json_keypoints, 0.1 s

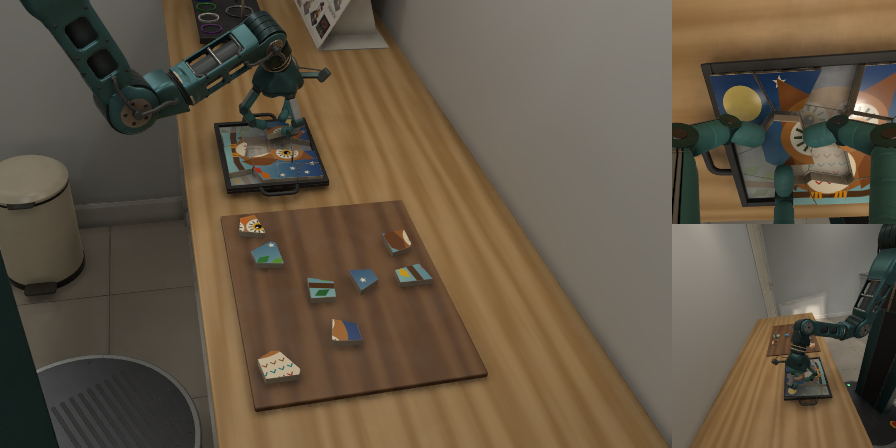R 518 -17 39, 0 0 -100, -87 -48 0, 39, tips 0 -28 136, 24 14 136, -24 14 136. Base. Camera -249 -1008 809, 54 56 -63, 76 -65 7
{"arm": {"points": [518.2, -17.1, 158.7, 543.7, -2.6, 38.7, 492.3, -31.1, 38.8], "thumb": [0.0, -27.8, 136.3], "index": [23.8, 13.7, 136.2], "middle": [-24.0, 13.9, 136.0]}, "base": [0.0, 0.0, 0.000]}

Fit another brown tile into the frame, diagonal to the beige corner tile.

{"arm": {"points": [517.7, -16.5, 152.3, 537.4, -5.6, 32.4, 498.6, -27.0, 32.2], "thumb": [0.0, -20.4, 132.2], "index": [13.3, 7.7, 130.2], "middle": [-14.5, 8.9, 130.9]}}
